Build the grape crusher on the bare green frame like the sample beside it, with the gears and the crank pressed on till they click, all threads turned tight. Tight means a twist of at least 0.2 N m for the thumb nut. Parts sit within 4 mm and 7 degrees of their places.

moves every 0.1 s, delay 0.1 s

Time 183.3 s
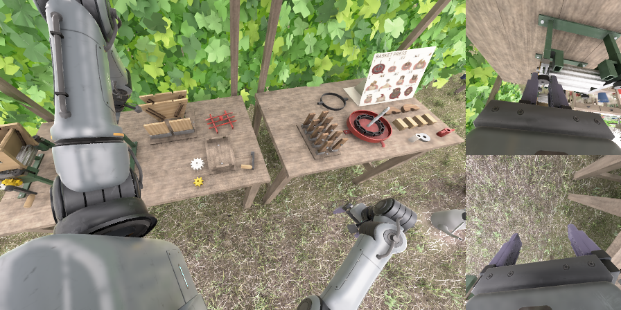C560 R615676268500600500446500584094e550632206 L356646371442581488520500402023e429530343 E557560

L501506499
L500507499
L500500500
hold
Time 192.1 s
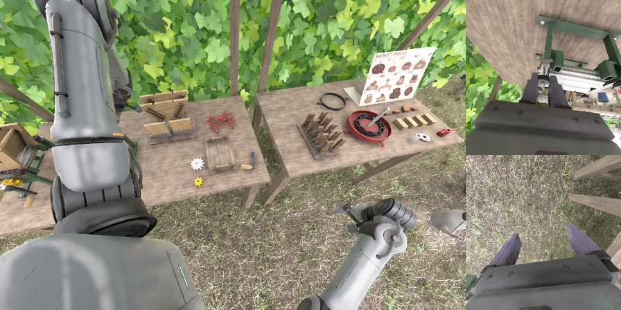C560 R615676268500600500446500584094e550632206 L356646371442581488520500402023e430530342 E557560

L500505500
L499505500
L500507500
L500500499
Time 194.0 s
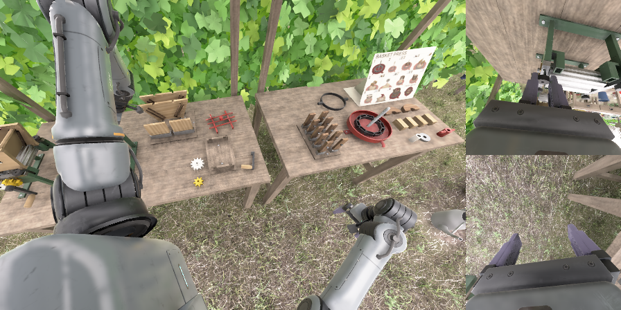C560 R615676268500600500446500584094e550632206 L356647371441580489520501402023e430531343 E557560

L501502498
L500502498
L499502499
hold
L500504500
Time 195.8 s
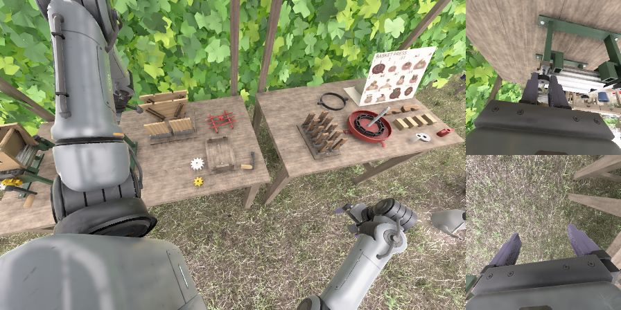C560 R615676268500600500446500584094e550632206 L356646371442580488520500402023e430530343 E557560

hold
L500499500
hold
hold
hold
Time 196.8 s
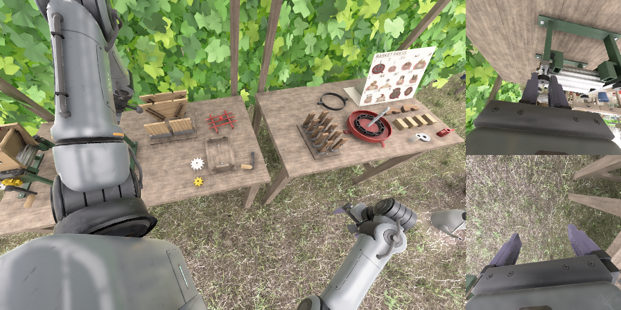C560 R615676268500600500446500584094e550632206 L356647371441580488520500402023e430530343 E557560

L500505500
L500500500500500500500
hold
hold
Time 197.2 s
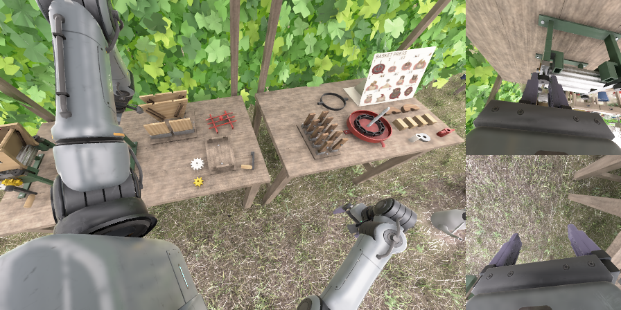C560 R615676268500600500446500584094e550632206 L356647371441580488520500402023e430531343 E557560

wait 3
L500501499
L499502499
L499502500
L500502501
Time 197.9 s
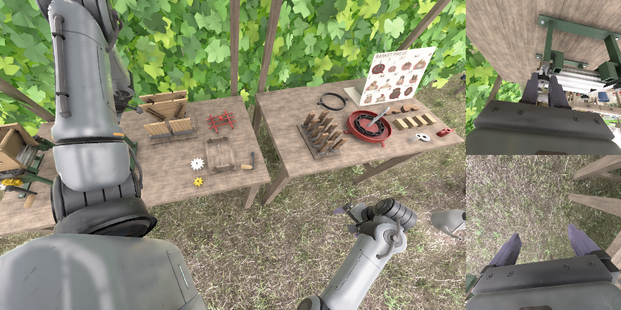C560 R615676268500600500446500584094e550632206 L356647371441580489520501402023e429531343 E557560

L501502501
hold
L502502500
L502502499
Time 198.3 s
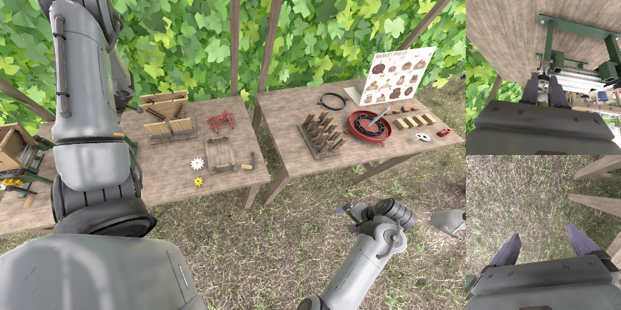C560 R615676268500600500446500584094e550632206 L356647371441580488520500402023e430531343 E557560

hold
L502502498
L501502498
L500502498
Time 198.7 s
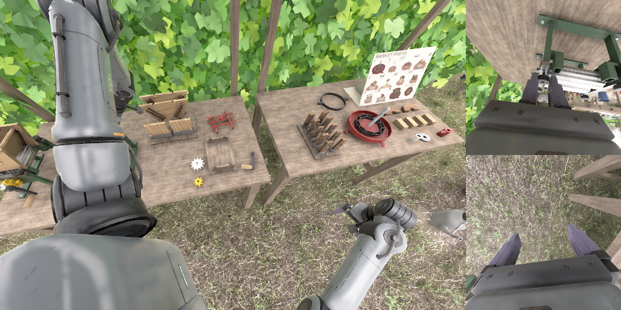C560 R615676268500600500446500584094e550632206 L356647371441580489520501402023e430531343 E557560

L499502499
hold
L500504500
L500506500
L500508500
L500510500
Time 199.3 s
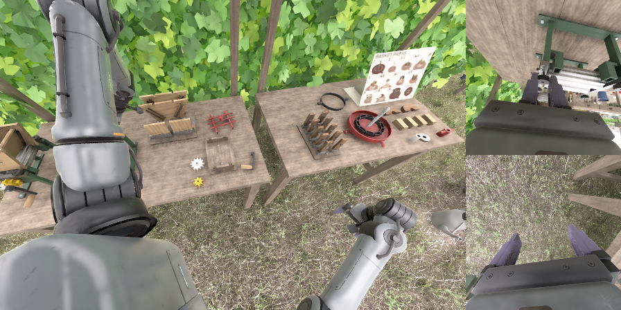C560 R615676268500600500446500584094e550632206 L356647371441580488520500402023e430531343 E557560

hold
hold
L500508499
L500505499
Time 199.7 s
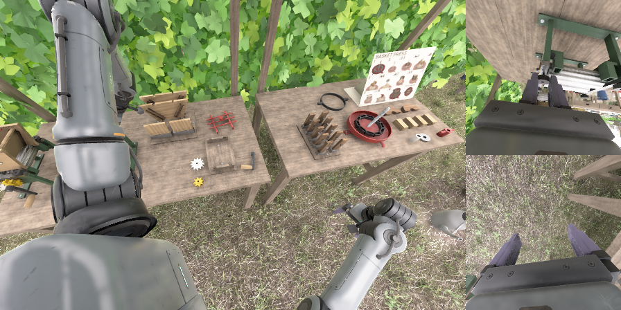C560 R615676268500600500446500584094e550632206 L356647371440579487521500402023e430532343 E557560

L500502499
L500500500
L500497500
L500495500
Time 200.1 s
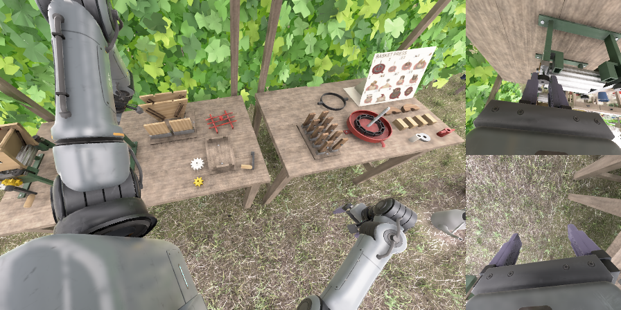C560 R615676268500600500446500584094e550632206 L356647371441580488520500402023e430531343 E557560

L500496500
L500498500
hold
hold
hold
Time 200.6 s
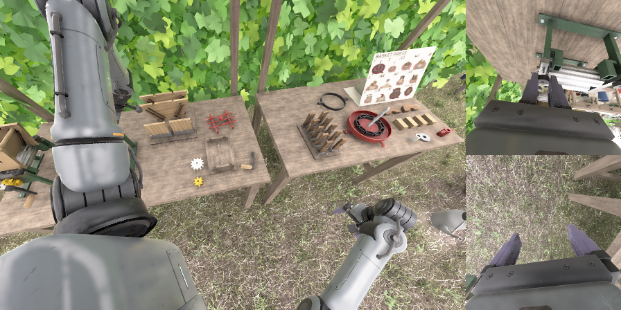C560 R615676268500600500446500584094e550632206 L356645370441580488520500402023e430530342 E557560

L500501501
L501503501
L501504500
L500505500
L500505500
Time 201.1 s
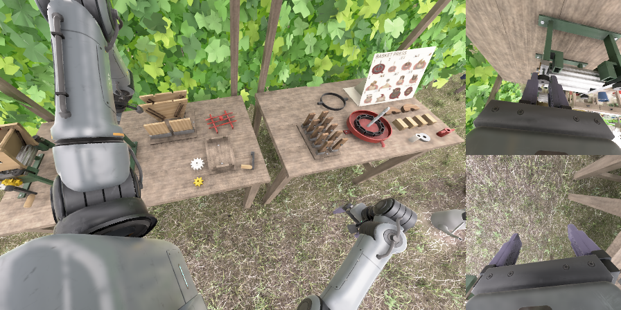C560 R615676268500600500446500584094e550632206 L356646371441580488520500402023e430530343 E557560

L500505500
L500500500
hold
hold
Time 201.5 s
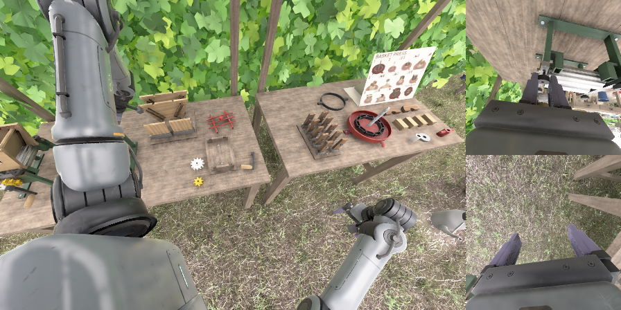C560 R615676268500600500446500584094e550632206 L356647371441580488520500402023e430531343 E557560

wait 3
L500501500
L499501500
hold
L500502501
L501502501
hold
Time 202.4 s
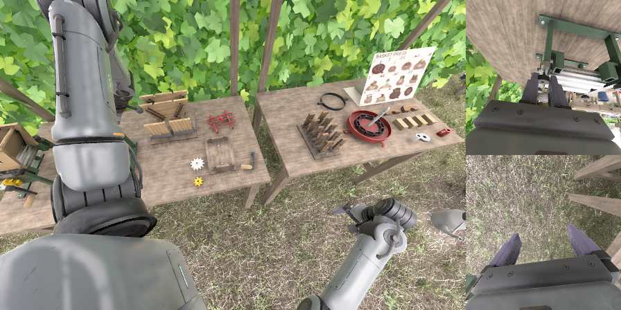C560 R615676268500600500446500584094e550632206 L356647371441580488520500402023e429531343 E557560

L502502500
L503502499
hold
L501502498
hold
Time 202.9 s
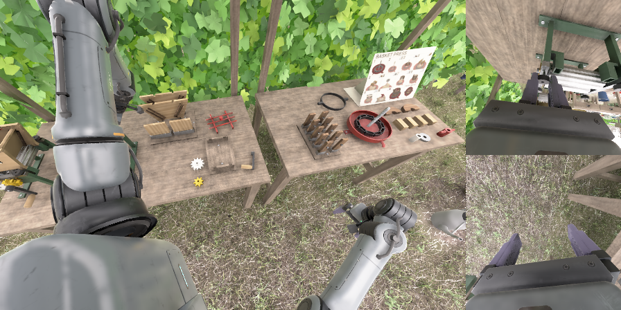C560 R615676268500600500446500584094e550632206 L357647371441580488520501402023e430531343 E557560

L498499499
hold
L498500500
L498502500
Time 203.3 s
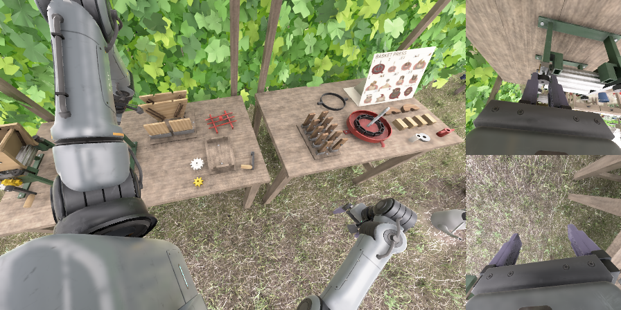C560 R615676268500600500446500584094e550632206 L356647371442580489520501402023e429531343 E557560

L499504500
L499505500
L499505500
hold
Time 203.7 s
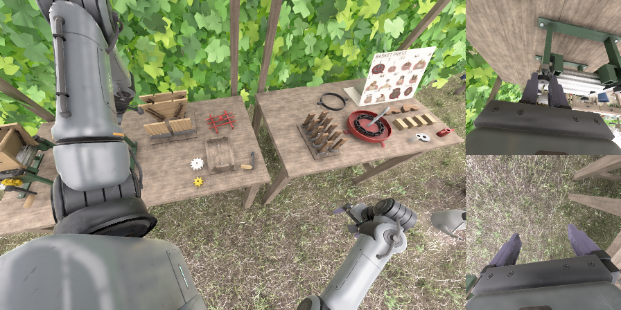C560 R615676268500600500446500584094e550632206 L357649371442580488520500402024e429532343 E557560

hold
hold
L500500500
hold
hold
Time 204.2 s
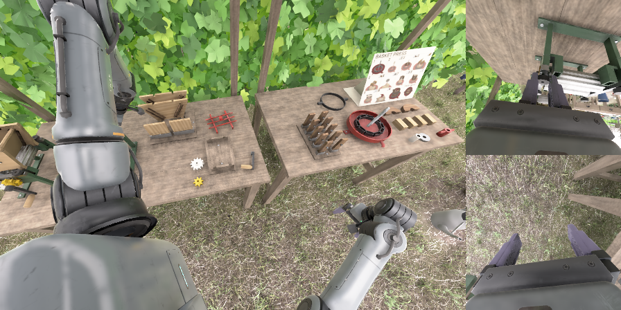C560 R615676268500600500446500584094e550632206 L357649371441580488520500402023e429532344 E557560

hold
L499500500500500500510
L499500500500500500509
hold
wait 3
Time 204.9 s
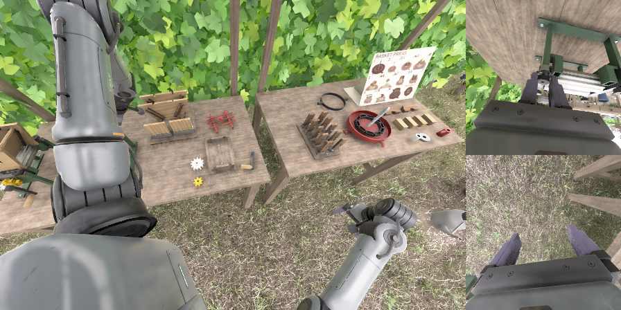C560 R615676268500600500446500584094e550632206 L357649371441580488520500402032e429532344 E557560

L500501500501492497500
L499503500504472489500
L497503501508456484500
L497502501512451483500
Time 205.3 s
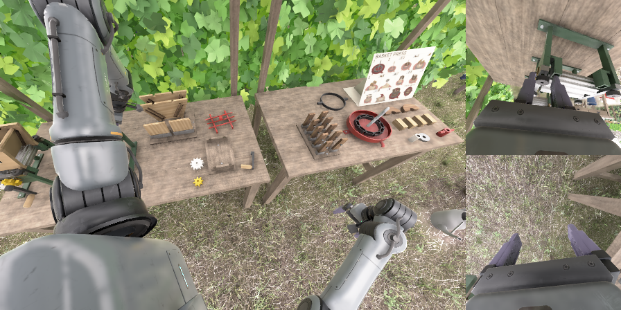C561 R615676268500600500446500584094e549632206 L356649371446582484530501405032e423533343 E557560

L499503500515451485500e454501482
L500503498517450488500e466496481
L500501499519449492500e472490478
L500500500521449496500e473484473
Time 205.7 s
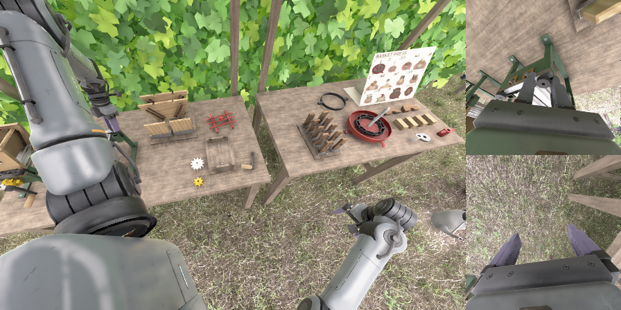C560 R615676268500600500446500584094e550632206 L356650371489597477591501459032e404533336 E557560

L500500500519448500500
L500500499511448501500
L500500500504449501500
L500499501501449500500
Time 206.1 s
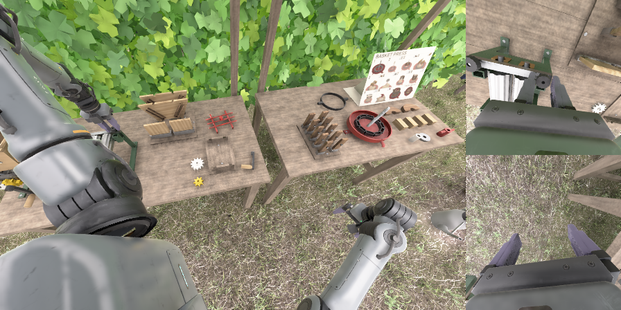C561 R615676268500600500446500584094e550632206 L356651371500600500593500536032e393527324 E557560

L500499500500448500500
L500500500499448500500
L500500500499449500500
L500500500500449500500
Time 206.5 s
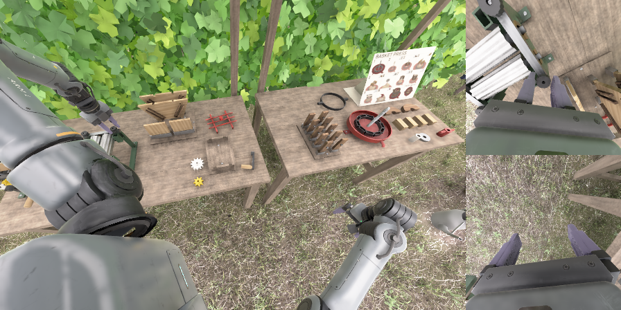C560 R615676268500600500446500584094e550632206 L355650371500600500549500587032e386528319 E557560

L500500500500455500488
L500500500500474500500
hold
hold
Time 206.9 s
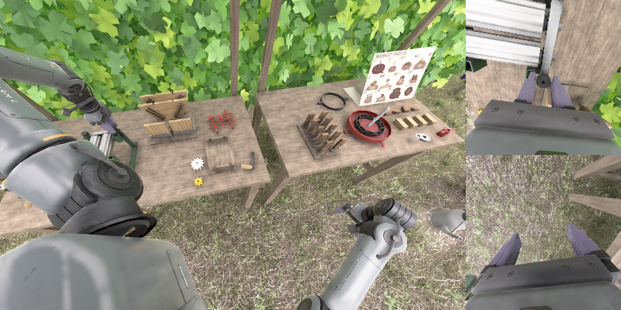C561 R615676268500600500446500584094e550632206 L356650371500600500481500598032e381531315 E557560

L500500500
hold
hold
hold
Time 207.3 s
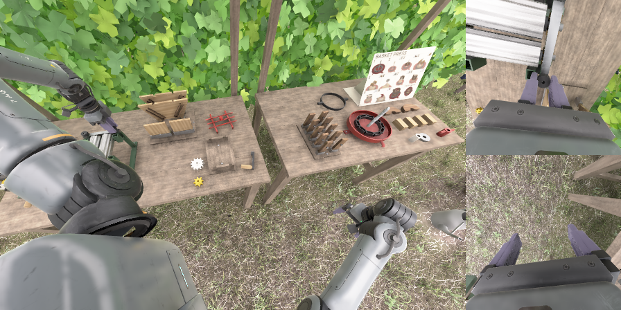C560 R615676268500600500446500584094e550632206 L356650371500600500480500598025e381531315 E557560

hold
L500500500500500500495
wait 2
L500500500500524500500
L500500500500548500500
L500500500500556500500
L500500500500556500500
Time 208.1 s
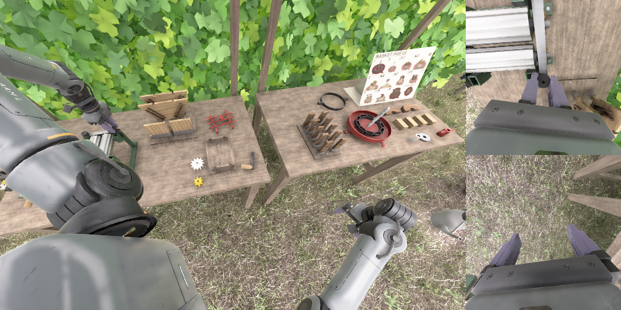C561 R615676268500600500446500584094e550632206 L356650371500600500516500599024e384529317 E557560

L500500500500557501500
L500500501500558501500
L500500501500557500500
L500500501500557500500
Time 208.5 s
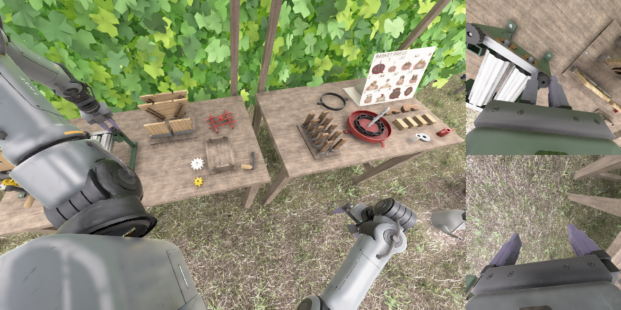C561 R615676268500600500446500584094e550632206 L356650371500600500579500561024e391527323 E557560

L500500500500557500500
L500500501500557500500
L500500501500557500500
L500500501500553500510
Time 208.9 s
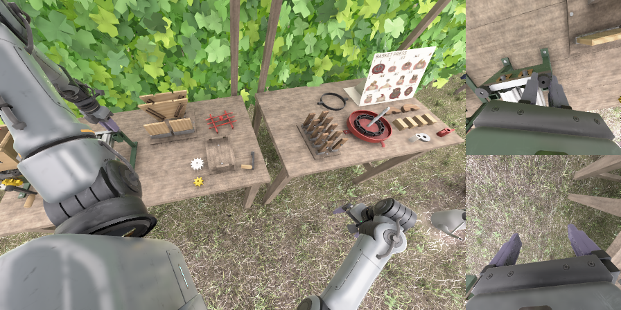C561 R615676268500600500446500584094e550632206 L356650371500600500595500469024e398528329 E557560

L500500500500533500503
L501500501500511500500
L506500502
L512500504500500500500
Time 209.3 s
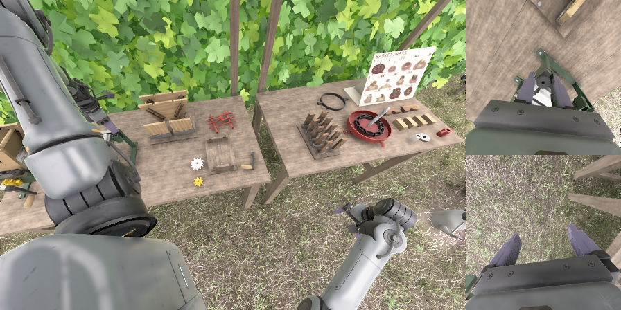C560 R615676268500600500446500584094e550632206 L356650371500600500568500426027e402529332 E557560

L512500509
L510501510
L499501506
L487499498
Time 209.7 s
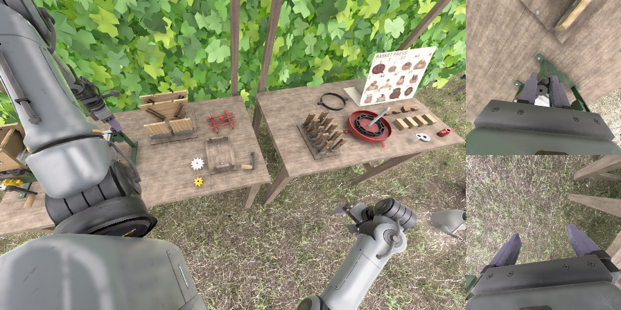C560 R615676268500600500446500584094e550632206 L360651374500600500567500426027e404529333 E557560

L482499490
L477499483
L479499483
L487499487
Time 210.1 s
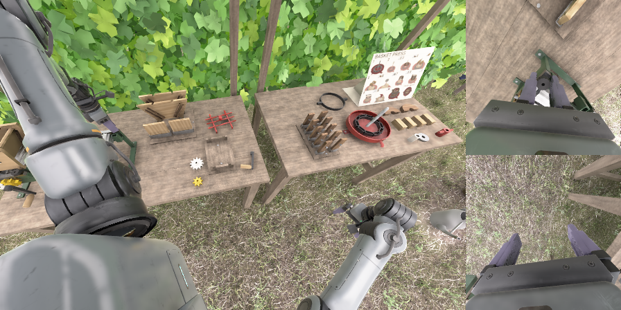C561 R615676268500600500446500584094e549632206 L354651370501600499568499426027e401530332 E557560

L499499494
L511500501
L518500510
L523500517
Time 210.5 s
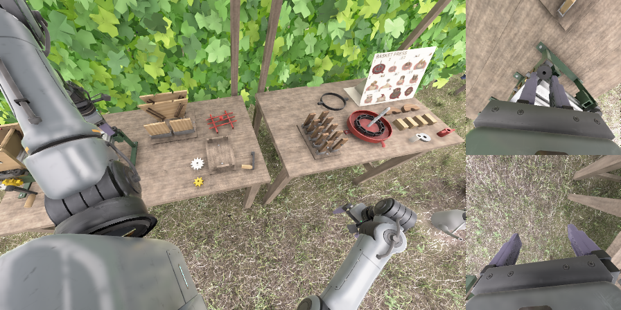C560 R615676268500600500446500584094e550632206 L353650367500600500568500426027e401529332 E557560

L520500517
L512501513
L500501506
L488499499
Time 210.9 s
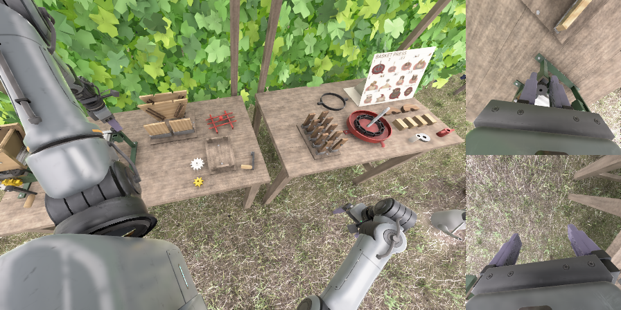C560 R615676268500600500446500584094e550632206 L360651374500600500568500426027e404529333 E557560

L482500490
L477500483
L478499483
L487499487
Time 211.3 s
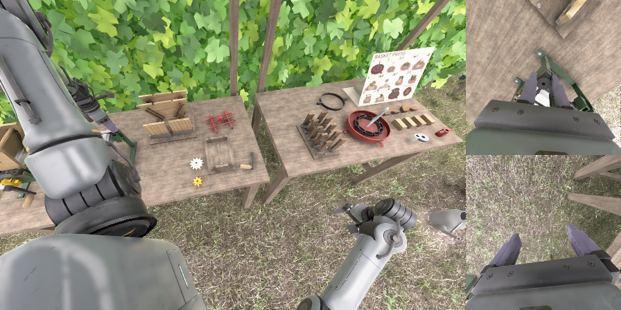C561 R615676268500600500446500584094e549632206 L355651371501600499568498426028e401530332 E557560

L500499494
L512500501
L518500510
L523500517
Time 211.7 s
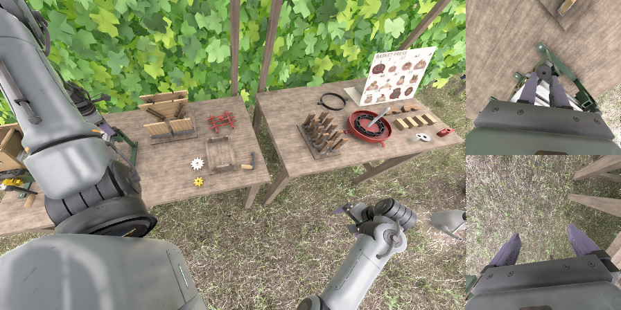C560 R615676268500600500446500584094e550632206 L353650367500600500568500426027e401529332 E557560

L521500517
L512501513
L500501506
L488500499
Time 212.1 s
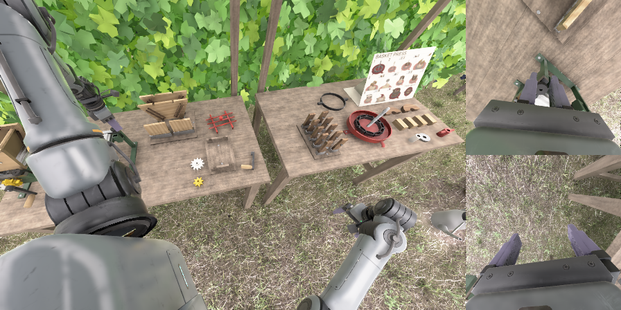C560 R615676268500600500446500584094e550632206 L359650374500600500568500426027e404529333 E557560

L482499490
L477500484
L482499486
L491498492
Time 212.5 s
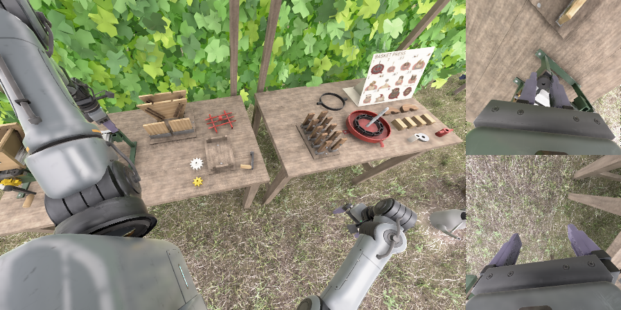C561 R615676268500600500446500584094e549632206 L354651370502600499568498426028e401530332 E557560

L497498496
hold
hold
hold
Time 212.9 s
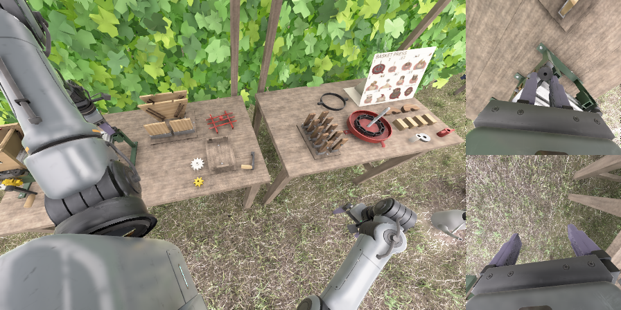C560 R615676268500600500446500584094e550632206 L353650368500600500568500426027e401529332 E557560

L504501499
L508501500
L515501507
L522501513
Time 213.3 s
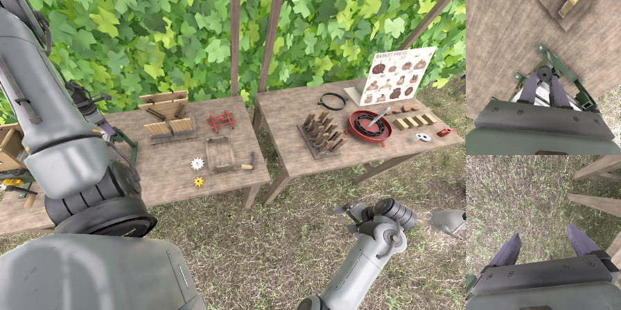C560 R615676268500600500446500584094e550632206 L353650368499600500568500426028e402529332 E557560

L520501516
L512501513
L501502506
L488500499
